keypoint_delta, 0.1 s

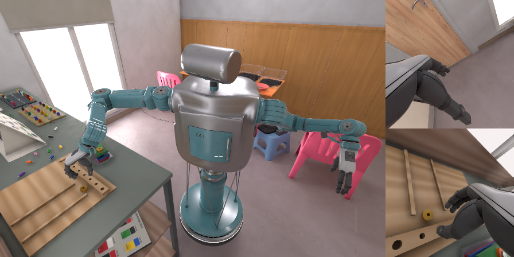R -472 598 556, 1 100 0, -99 1 -15, 43, tips 15 18 124, 24 76 125, 6 76 125. L 585 627 538, 0 100 0, 31 0 95, 96, tips 15 12 123, 21 -106 124, 4 -106 125. Base. Camera 676, -1 56 83, 100 1 0

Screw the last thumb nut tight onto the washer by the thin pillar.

R500510481495500489503500510t499500500i500500500m500500500 L500500500 B500500500
